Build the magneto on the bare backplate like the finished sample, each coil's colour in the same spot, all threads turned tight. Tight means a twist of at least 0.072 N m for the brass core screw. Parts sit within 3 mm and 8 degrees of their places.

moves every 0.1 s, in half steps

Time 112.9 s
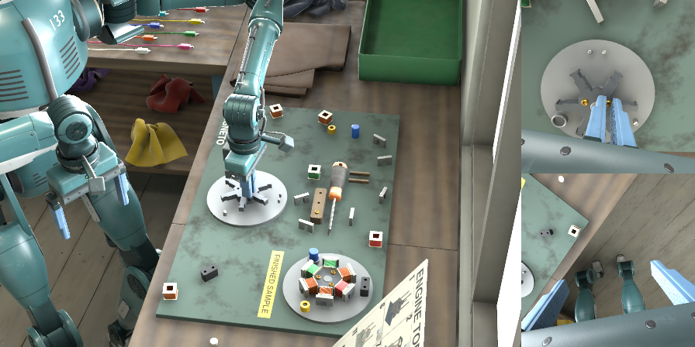C542 R416765513500600500424500435110e347711484 L480814579500600501453500412007e493732648

L500500500500614500500
L500500500500616500500
L500500500500616500500
L500500500500616500500
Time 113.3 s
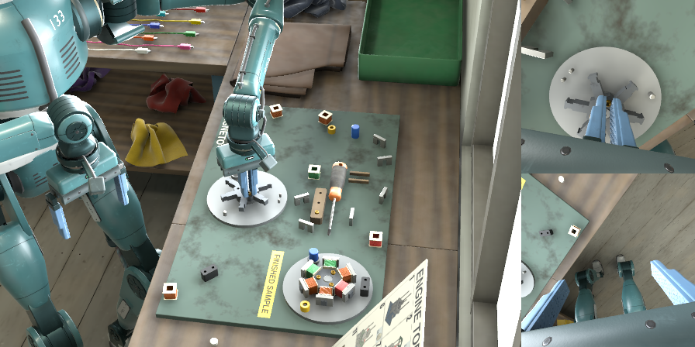C542 R416765513500600500424500435110e347711484 L480814579500600501403500475007e494731647

L500500500500616500500e501492494
L500500500500616500500
L500500500500616500500
L500500500500616500500
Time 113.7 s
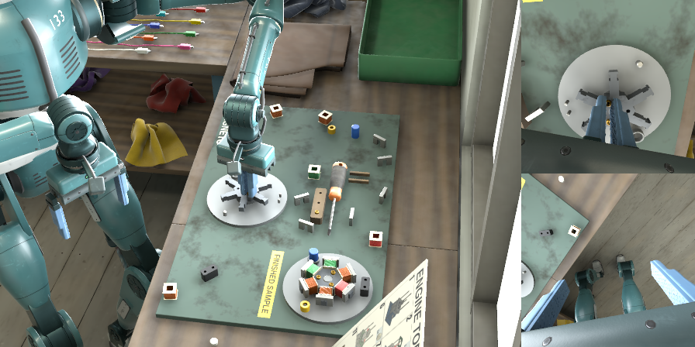C542 R416765513500600500424500435110e347711484 L480814579500600501416499555007e494730646

L500500500500616500500e501492494
L500500500500616500500
L500500500500616500500
L500500500500614500500
